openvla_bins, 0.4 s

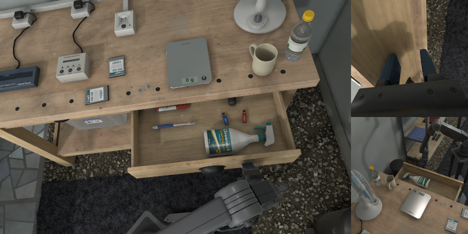R 269 203 999, 6 -31 95, 15 94 30, 40. Camera 1068, -15 -40 -90

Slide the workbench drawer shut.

126 101 142 143 126 127 110
